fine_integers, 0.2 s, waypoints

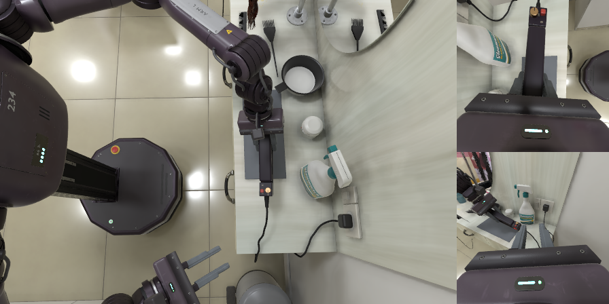R 493 -258 286, 85 42 -31, 47 -88 9, 26. L 624 17 128, 22 -46 -86, -96 5 -28, 34. Camera 511 -171 925, 1 21 -98, 100 -2 0
49273,-25752,28575,-22978,-6499,-16983,2608,62384,1672,12784,19215,-21738,7652,3377

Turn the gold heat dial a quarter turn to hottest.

50025,-25610,27253,-24049,-7791,-16906,2608,61908,-1846,14861,18886,-23047,9060,17
